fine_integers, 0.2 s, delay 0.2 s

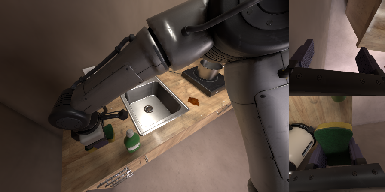R 419 42 1165, 0 0 -100, -100 -3 0, 47. L 485 463 1131, 0 0 -100, 0 -100 0, 94. Base. Camera 230 -37 1524, 59 -32 -74, -47 -88 0
41856,4189,116509,-22487,21880,-38,4725,48536,46299,113137,31413,1,5,9400,0,0,0

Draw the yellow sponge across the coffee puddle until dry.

43797,-4535,119375,-22512,21913,-41,4548,48533,46280,113143,31417,1,2,9400,-27,2,0
